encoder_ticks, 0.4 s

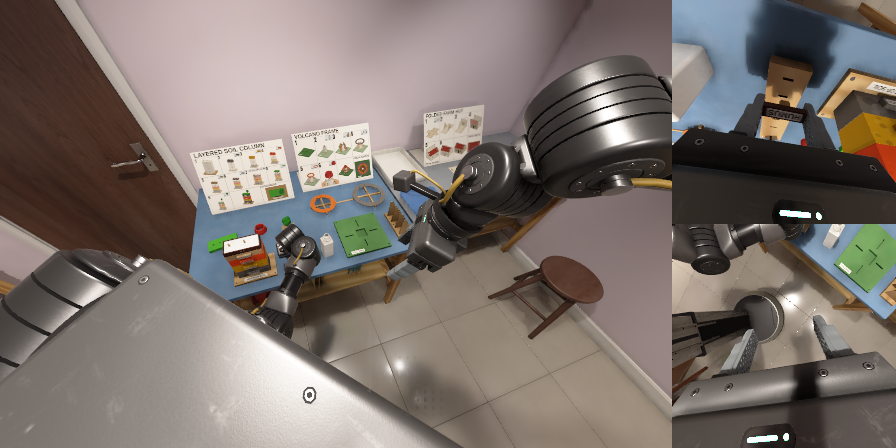R joints 108 9 -86 122 -68 12 -66, 373 34 482, -3 33 -94, 100 8 0, 74. L joints 11 -3 10 88 64 -72 -30, 472 412 74, 24 25 -94, -71 70 1, 49. Torso joints 928. Base. Head 28 50. Camera 118 36 840, 57 30 -77, 47 -88 0
3278,2156,1071,3437,1278,2181,1298,74,2169,2017,2160,3052,2778,1233,1711,49,928,0,0,2048,2365,2616

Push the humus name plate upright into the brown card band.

3278,2156,1071,3438,1278,2181,1299,74,2294,2068,2247,2831,2706,1131,1712,48,928,0,0,2048,2365,2616
